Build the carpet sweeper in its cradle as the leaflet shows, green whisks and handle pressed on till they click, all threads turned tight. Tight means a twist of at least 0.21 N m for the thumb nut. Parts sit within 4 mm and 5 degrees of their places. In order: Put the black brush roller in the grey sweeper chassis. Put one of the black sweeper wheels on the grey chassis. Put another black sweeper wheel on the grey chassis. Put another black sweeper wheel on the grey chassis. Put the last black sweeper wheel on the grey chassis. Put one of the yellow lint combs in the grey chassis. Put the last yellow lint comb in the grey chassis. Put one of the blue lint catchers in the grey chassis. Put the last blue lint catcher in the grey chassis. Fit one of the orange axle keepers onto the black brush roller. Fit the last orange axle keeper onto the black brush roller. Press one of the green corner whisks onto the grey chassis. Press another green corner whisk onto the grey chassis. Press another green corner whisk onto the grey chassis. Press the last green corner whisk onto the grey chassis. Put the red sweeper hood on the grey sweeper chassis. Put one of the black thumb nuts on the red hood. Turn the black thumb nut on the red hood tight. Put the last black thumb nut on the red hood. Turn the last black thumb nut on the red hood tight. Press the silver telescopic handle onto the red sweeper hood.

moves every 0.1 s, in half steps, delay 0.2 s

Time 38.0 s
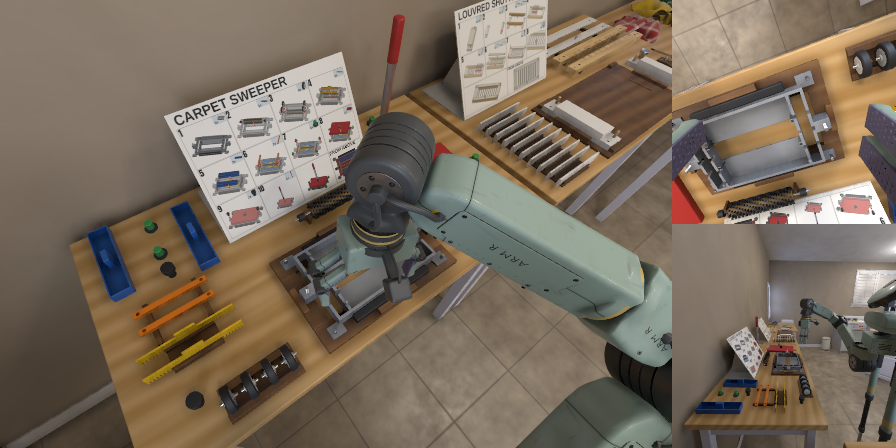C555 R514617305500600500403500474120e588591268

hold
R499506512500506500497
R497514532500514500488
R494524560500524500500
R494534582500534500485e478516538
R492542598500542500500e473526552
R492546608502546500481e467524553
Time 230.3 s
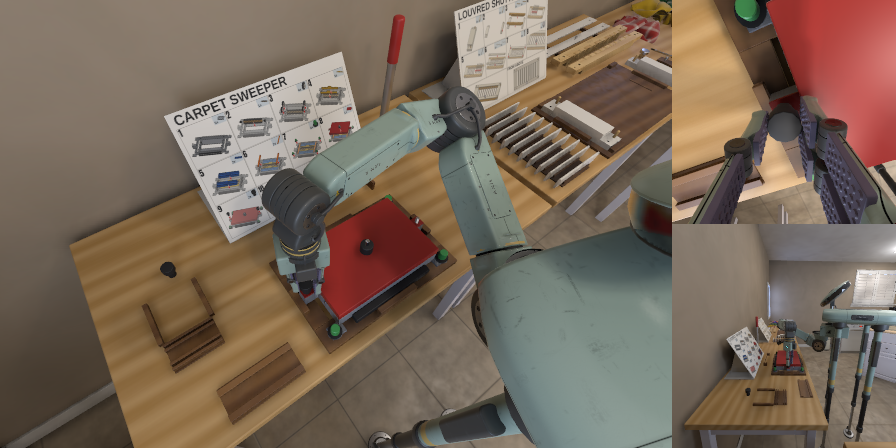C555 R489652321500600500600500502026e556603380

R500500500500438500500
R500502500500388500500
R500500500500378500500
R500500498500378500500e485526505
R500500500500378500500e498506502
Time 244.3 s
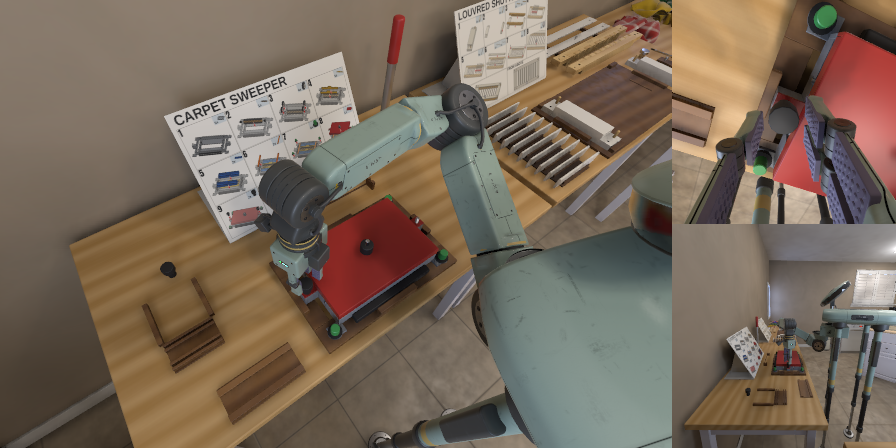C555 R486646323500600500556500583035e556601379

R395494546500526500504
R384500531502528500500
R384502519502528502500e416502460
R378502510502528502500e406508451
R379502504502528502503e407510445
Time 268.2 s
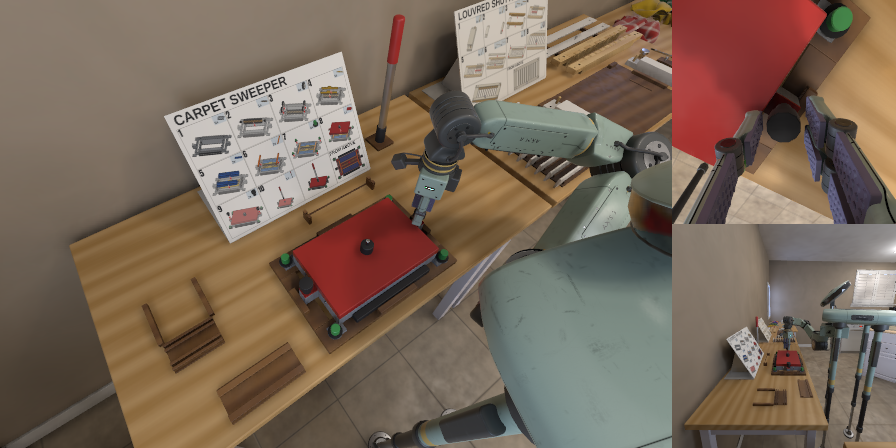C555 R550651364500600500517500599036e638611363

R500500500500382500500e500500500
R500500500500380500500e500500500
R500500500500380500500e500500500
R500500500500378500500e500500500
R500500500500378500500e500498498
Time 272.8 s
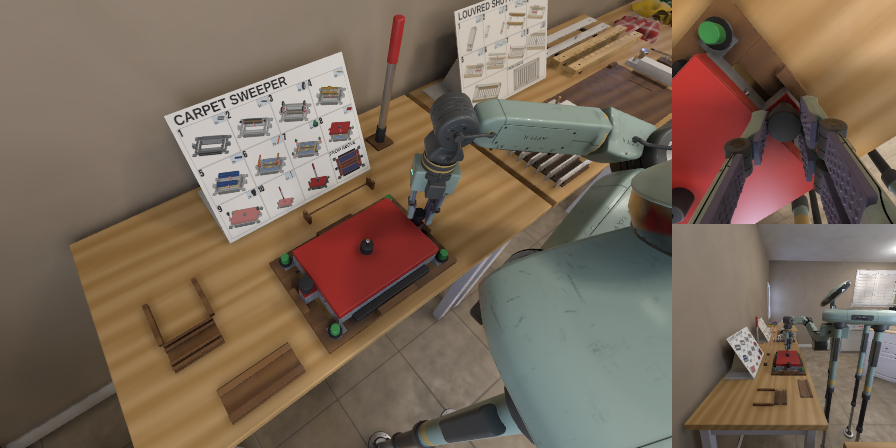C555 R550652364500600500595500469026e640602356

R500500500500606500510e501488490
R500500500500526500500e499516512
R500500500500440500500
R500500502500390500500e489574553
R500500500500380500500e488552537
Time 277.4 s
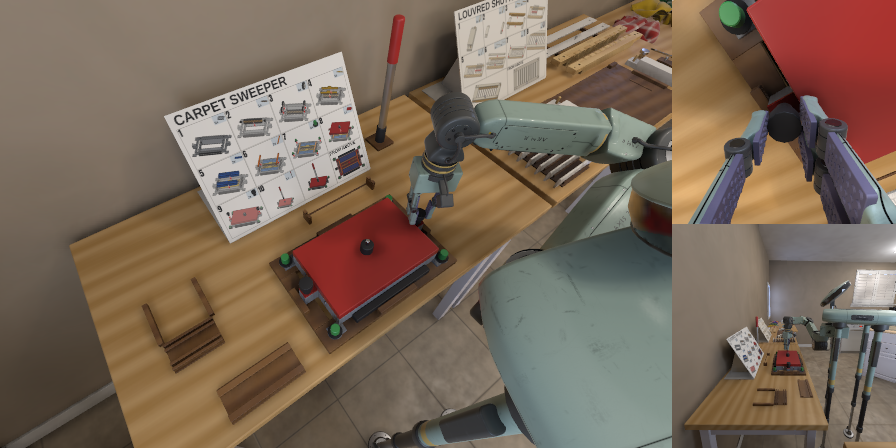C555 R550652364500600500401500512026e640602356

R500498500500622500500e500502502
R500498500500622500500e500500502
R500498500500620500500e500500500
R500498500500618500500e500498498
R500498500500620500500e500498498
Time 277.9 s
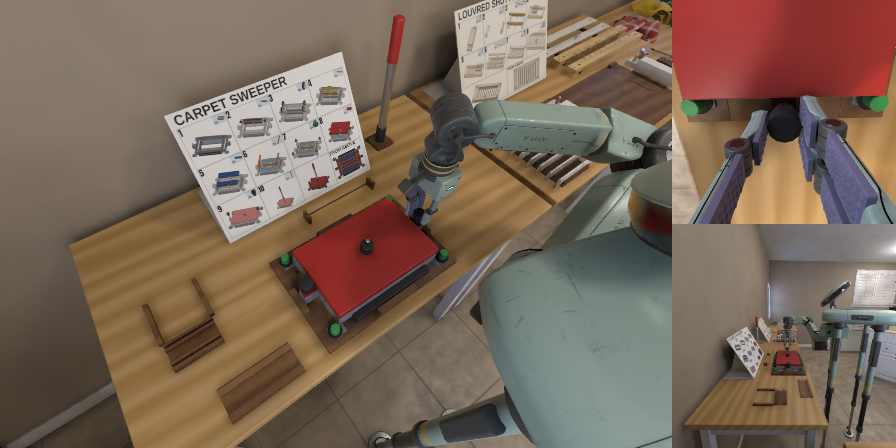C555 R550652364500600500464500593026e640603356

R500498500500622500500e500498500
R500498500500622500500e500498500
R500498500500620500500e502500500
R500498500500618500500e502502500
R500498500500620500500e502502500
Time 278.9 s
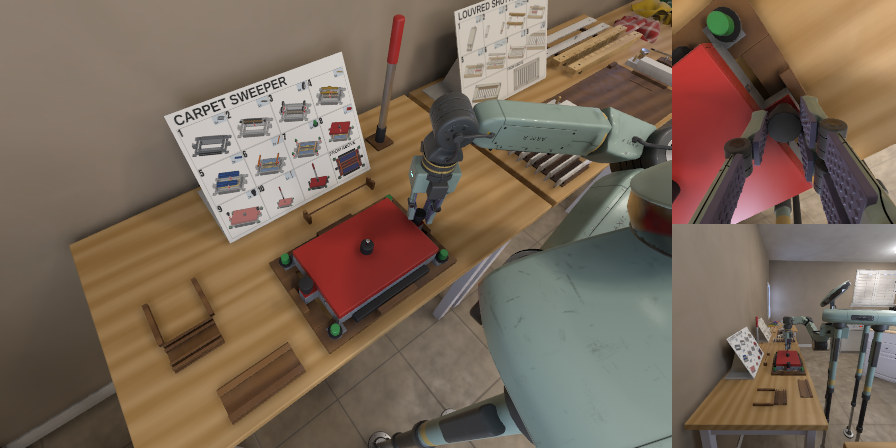C555 R550652364500600500598500482026e640602356

R500498500500606500510e501488490
R500498500500526500500e501518512
R500500500502440500500
R500502500500388500500
R500502500500380500500e491546533
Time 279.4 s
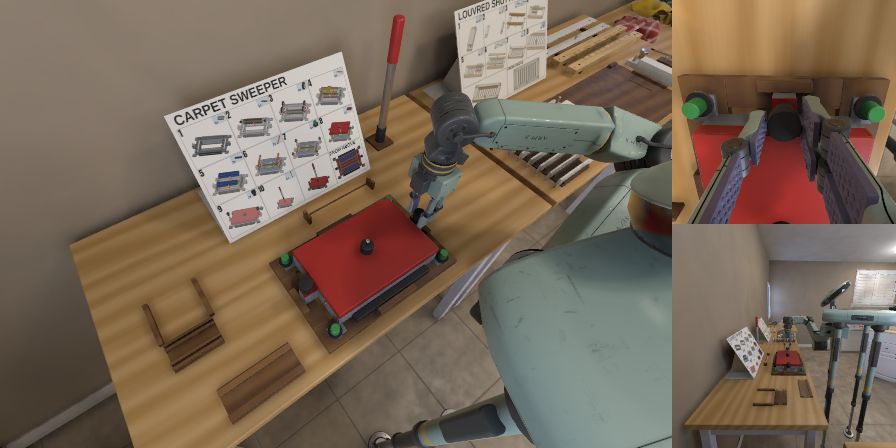C555 R550652364500600500568500427036e639606358

R500500500500380500500e495518514
R500500500500380500500e498498500
R500500500500380498500e500494498
R500500500500378500500e500496498
R500500498500380500500e500504502
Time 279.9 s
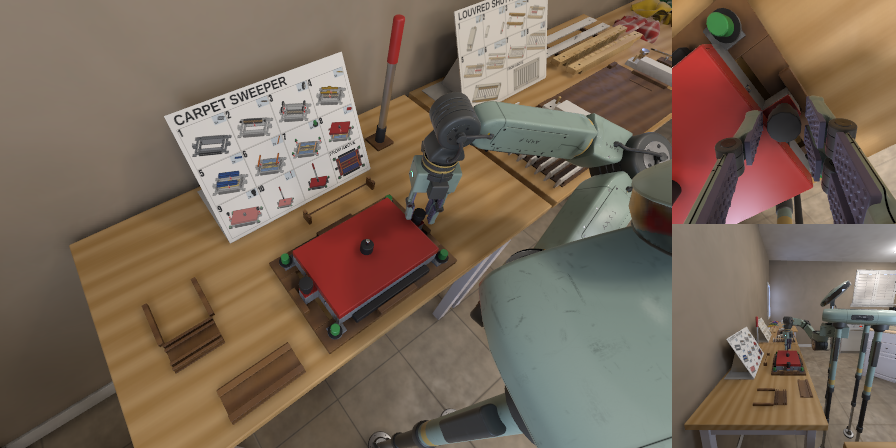C555 R550652364500600500597500523036e638611362

R500500500500386500485e502500498
R500500500500426500500e503492494
hold
R500500500500496500500
hold
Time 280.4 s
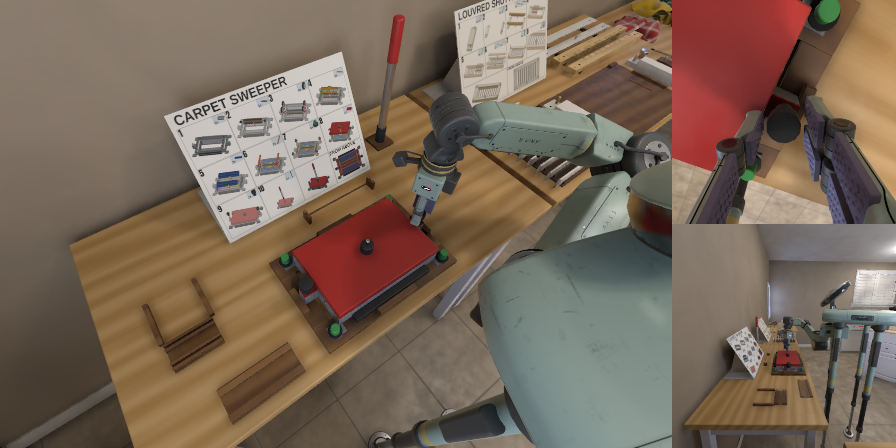C555 R550652364500600500546500589029e638610362

hold
R500500500500500500493
R500500500500500500504
hold
hold
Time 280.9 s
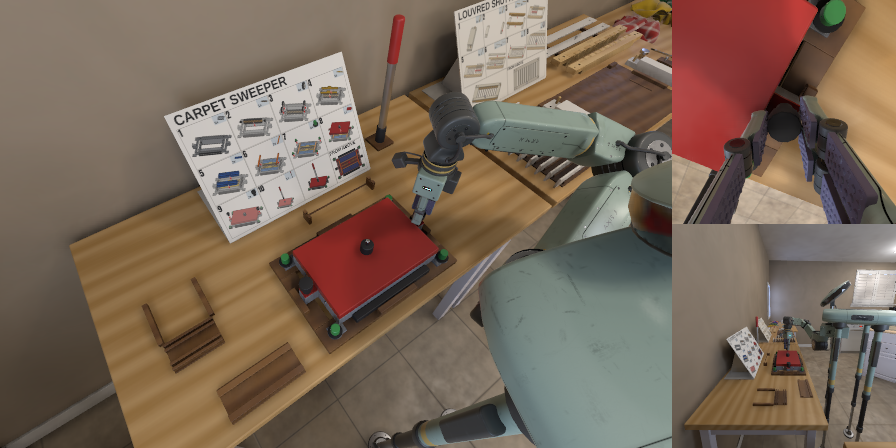C555 R550652364500600500546500589026e638610362

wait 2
R500500500500514500500
R500500500500526500500
R500500500500538500500
R500500500500542500500
R500500500500544500500
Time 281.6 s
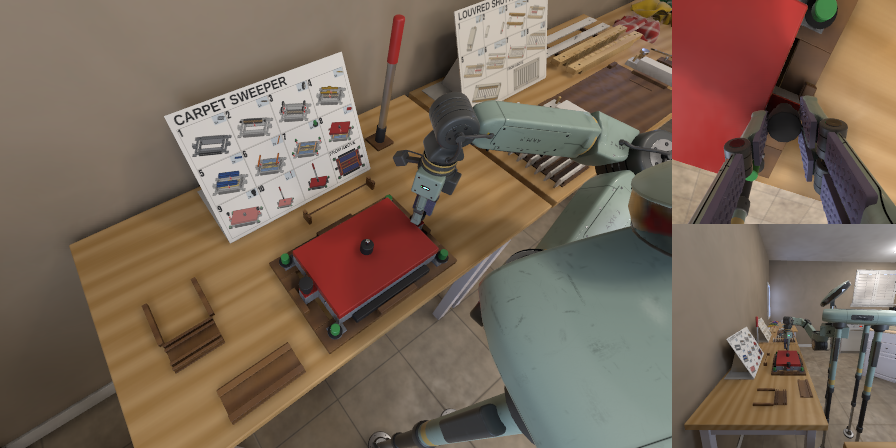C555 R550652364500600500559500581026e639608360

R500500500500544500500
R500500500500544500500
R500500500500544500500e501492494
R500500500500544500500e501508506
R500500500500544500500e502504502
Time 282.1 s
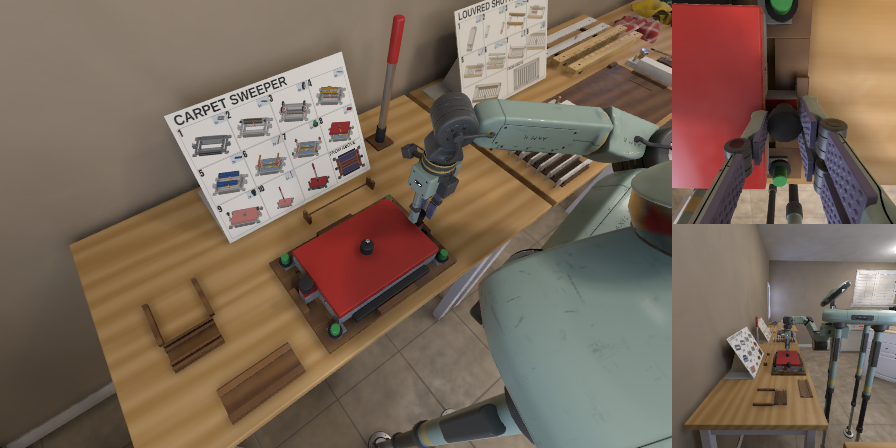C555 R550652364500600500586500552026e640601355

R500500500500544500500e499508506
R500500500500544500500e500508504
R500500500500544500500
R500500500500544500500e500496496
R500500500500544500500e500504504
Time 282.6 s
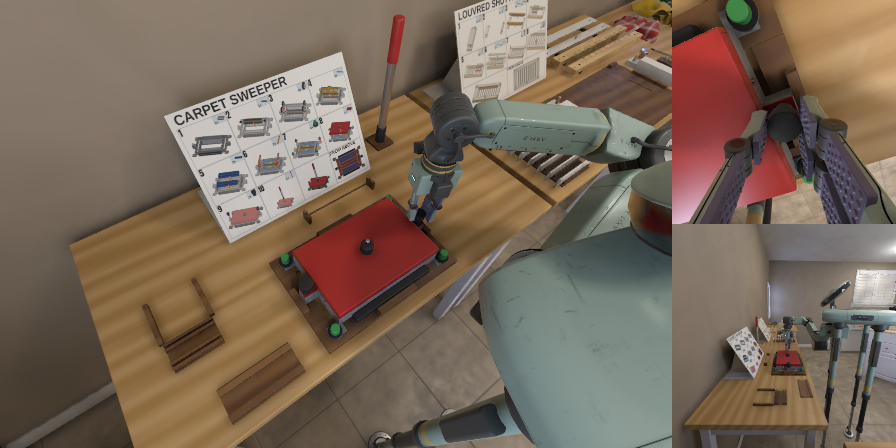C555 R550652364500600500599500515026e640603356

R500500500500544500500
R500500500500536500500e501488492
R500500500500484500500e500504502
hold
R500500500500484500500
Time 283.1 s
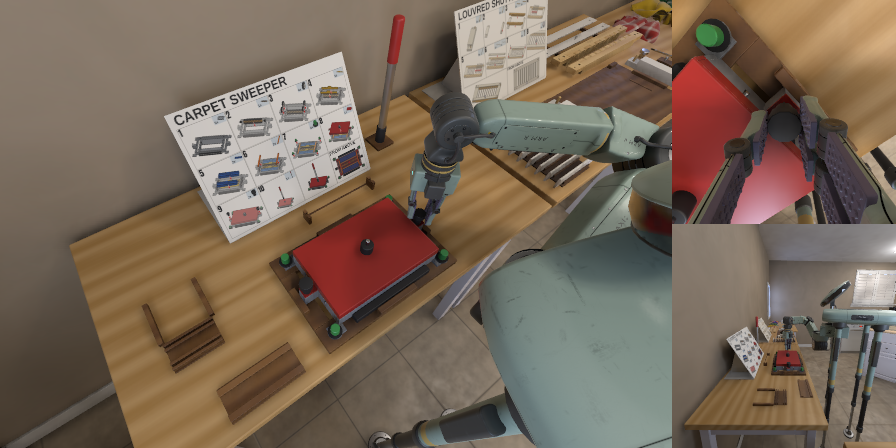C555 R550652364500600500600500493026e640602356

hold
hold
R500500500500498500510
R500500500500498500509
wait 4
R500500500500500500500
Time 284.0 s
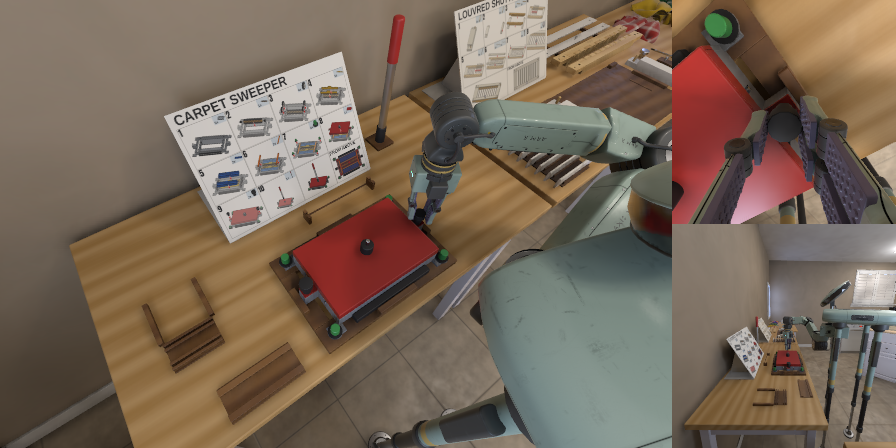C555 R550652364500600500600500500028e640603356

hold
hold
hold
R500478504
R501458512500502500503
R500460544494518501503
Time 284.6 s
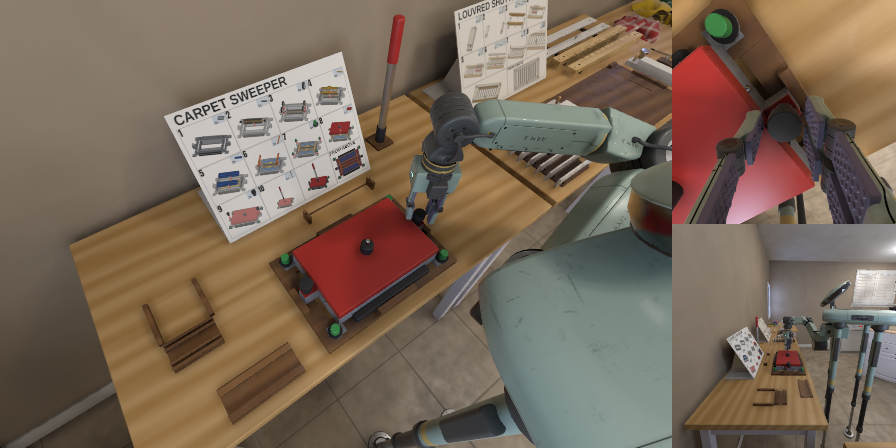C555 R550651364500600500600500500035e639602356

R501474574486534503503
R501486593478550504500
R499494590475558506500e484504519
R497498590475564508500
R499500592477566512505
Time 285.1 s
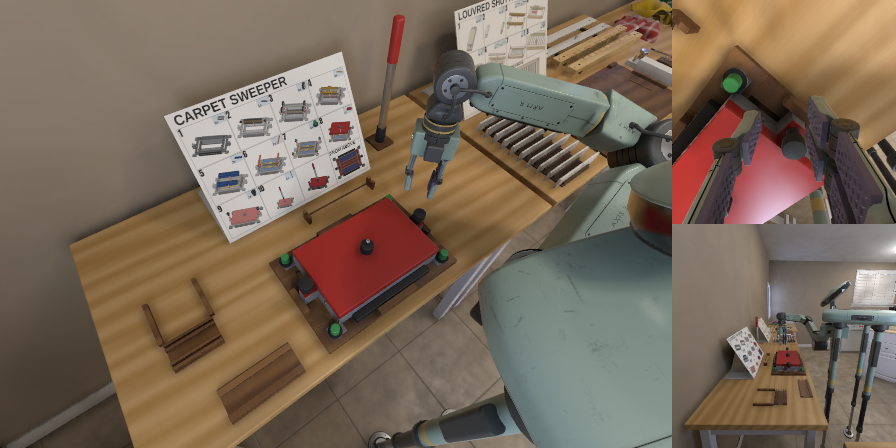C555 R550644381495599486595500468039e636600358

R499500590480564516500
R499500590482564518503
R497500590482564520500
R497500592486564521500
R497500594488564523500
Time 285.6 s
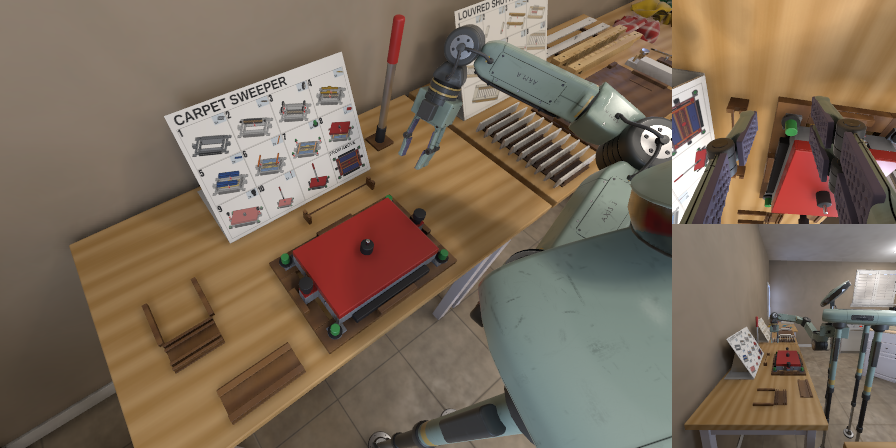C555 R550644405471593476562500422045e635604362

R497500592492564525505
R497500594493566527500
R499502594495564528500
R497506588500558524500
R498512578502552522500
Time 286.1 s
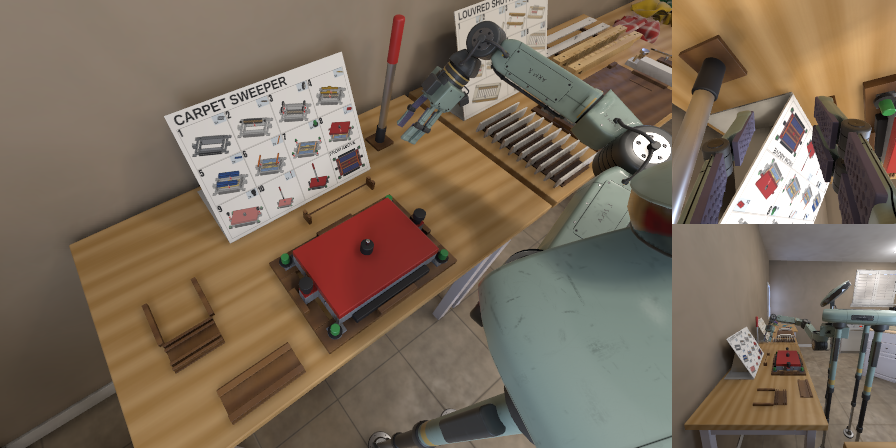C555 R549644429442581494510499401050e638610362

R498518558503536514500
R500520536503518508500
R498514516
hold
hold
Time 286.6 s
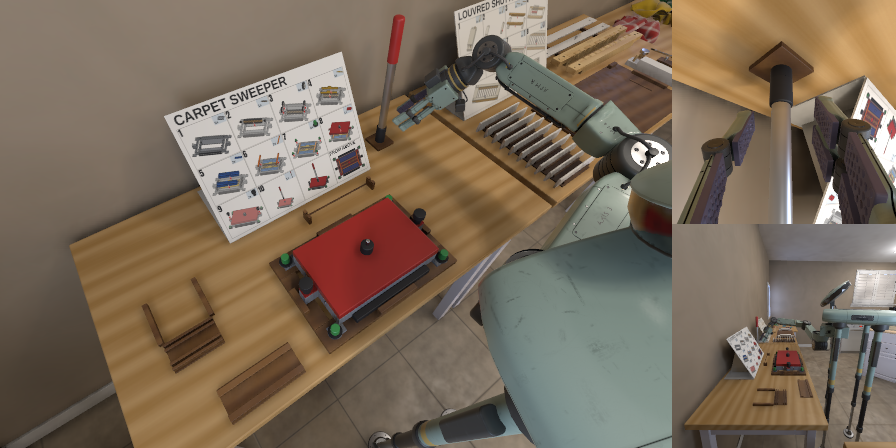C555 R549648442434574511484500401050e640614361

hold
R484502502
R465506507e482502518
R453510507e475504526
R451512507e476504524
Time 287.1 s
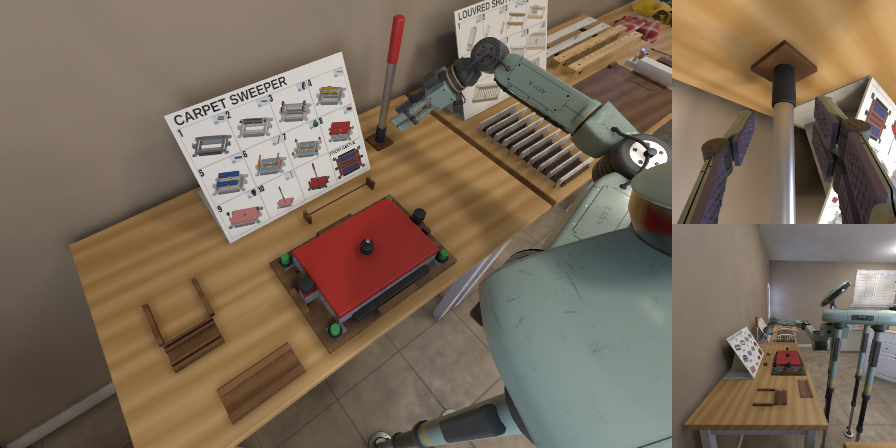C555 R546648443434574511484500401050e639614363

R459510506
R465506505
R473504505
R484504502
R492502501
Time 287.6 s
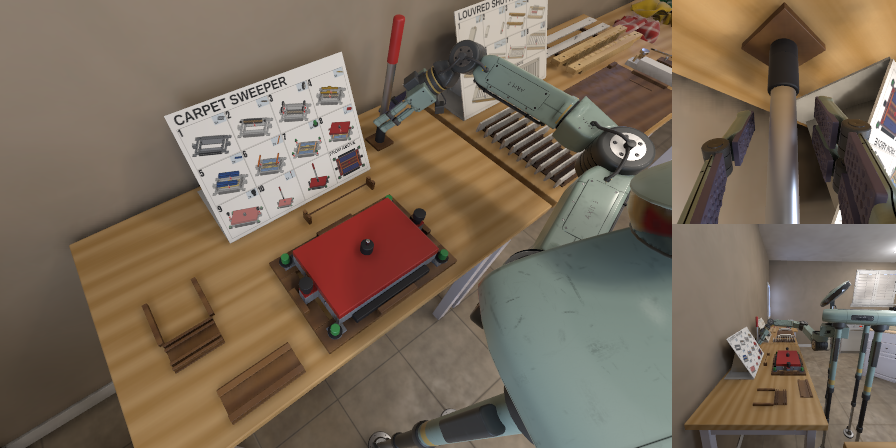C555 R536650444434574511484500401050e633614368

hold
hold
R500500500500502500460
R500500500500502500460
R500500500500500500460
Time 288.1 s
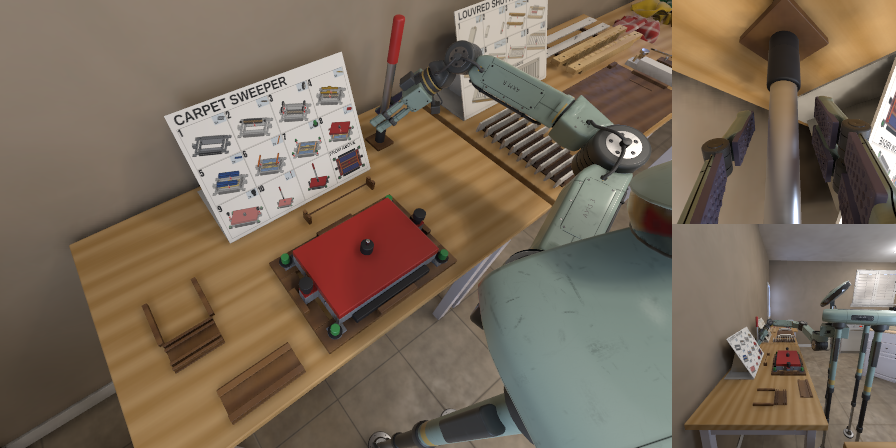C555 R535651444434574511483500401049e633614368

R500500500500498500460
R500500500500500500464
hold
hold
hold
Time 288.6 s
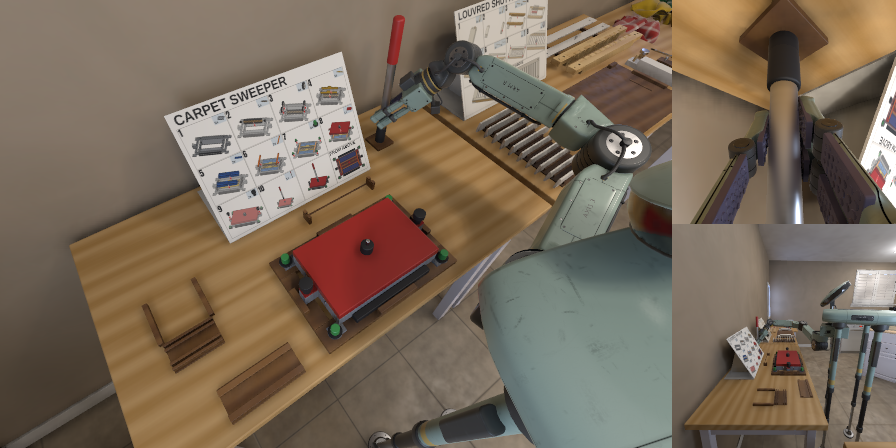C555 R535651444434574511483500401021e633614368

hold
hold
hold
hold
R500478500
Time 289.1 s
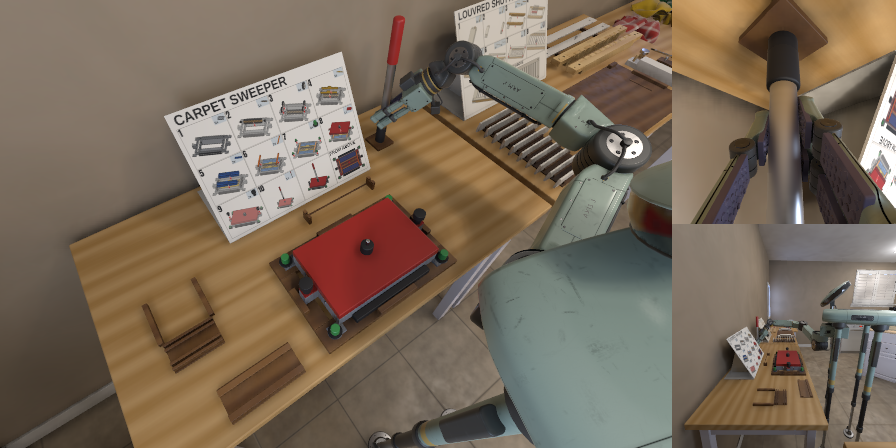C555 R535651444434574511483500401020e633614368

R500452498500498498500
R499418492500492498500
R496400482500486500500
R492398457500478500500
R489410431500470500500
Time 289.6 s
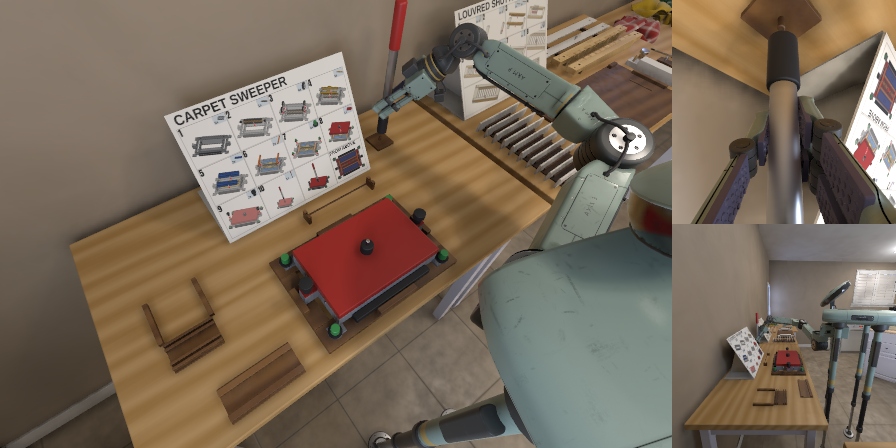C555 R534636443434575508488500401020e630608368

R485432404500466500500
R483458388500466500500
R480482379498466500500
R480494379498466502500e523512488
R480500375498464502500e521518492
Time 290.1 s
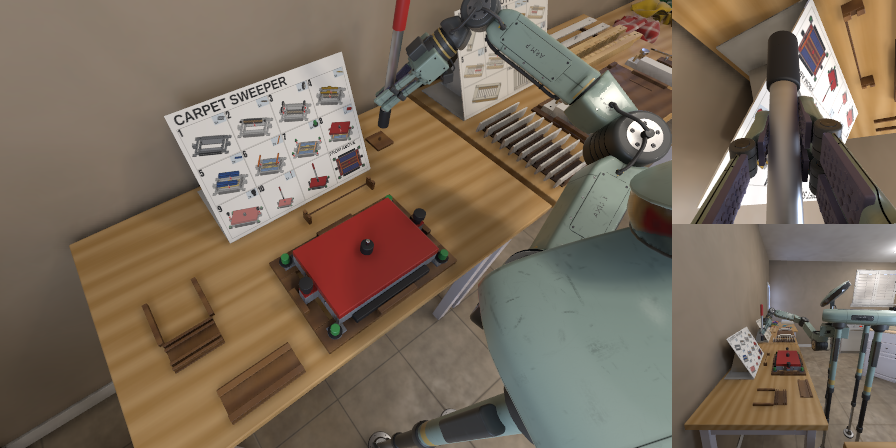C555 R531621419434575491515501401020e632603364

R482500374498464500500e517514494
R482500374498464500500
R480500375498466500500
R480502375498466500500
R482502380498466500500
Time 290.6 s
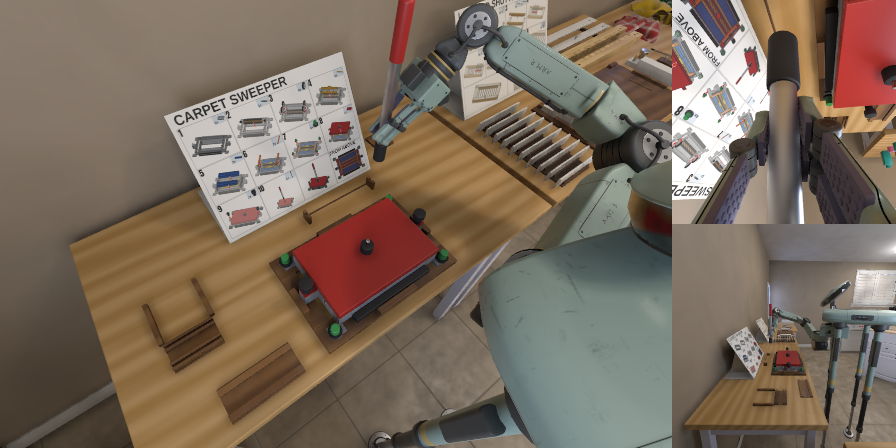C555 R526621387440575471544501410020e636605362

R482502378498464500500
R482502380498466500500
R481504382498468500500
R484506396498472502500e480506520
R486510414498476502500e482508520
